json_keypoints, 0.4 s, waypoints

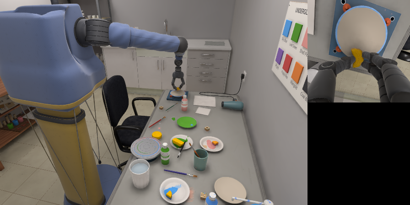R 872 -512 794, 0 0 -100, -30 95 0, 16, tips 0 -21 177, 15 18 178, -15 18 179. Base. Camera -874 -891 1605, 82 30 -48, 33 -94 -4
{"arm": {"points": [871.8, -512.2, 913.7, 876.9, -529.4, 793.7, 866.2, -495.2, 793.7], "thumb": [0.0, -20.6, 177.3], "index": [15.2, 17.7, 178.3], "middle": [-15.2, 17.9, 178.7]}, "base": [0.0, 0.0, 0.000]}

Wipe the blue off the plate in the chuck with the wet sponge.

{"arm": {"points": [888.6, -502.5, 924.7, 891.4, -512.1, 804.6, 883.0, -492.4, 804.8], "thumb": [0.0, -17.9, 176.8], "index": [15.2, 15.4, 177.6], "middle": [-15.2, 15.7, 177.3]}, "base": [0.0, -0.1, -0.003]}
